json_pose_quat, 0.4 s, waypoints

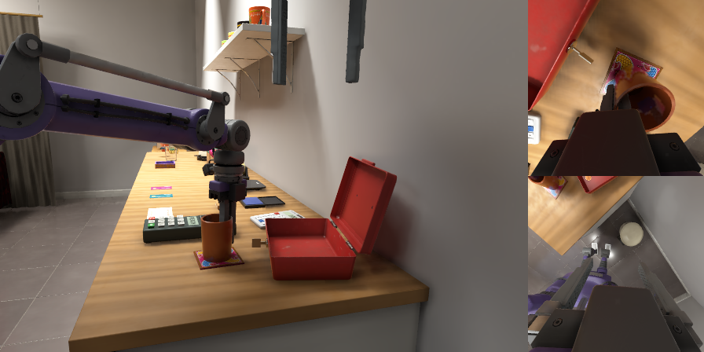R 366 -193 370, 0 0 -100, 0 -100 0, 80. L 587 91 37, -3 1 -100, -97 24 3, 6. Camera -37 -350 323, 86 48 -18, 49 -87 1
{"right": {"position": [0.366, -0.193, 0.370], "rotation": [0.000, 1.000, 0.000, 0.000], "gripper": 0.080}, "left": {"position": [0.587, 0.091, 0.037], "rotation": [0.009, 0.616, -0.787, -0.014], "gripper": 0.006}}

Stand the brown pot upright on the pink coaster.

{"right": {"position": [0.399, -0.189, 0.355], "rotation": [0.061, 0.997, 0.039, 0.038], "gripper": 0.066}, "left": {"position": [0.587, 0.091, 0.036], "rotation": [0.009, 0.620, -0.785, -0.014], "gripper": 0.021}}
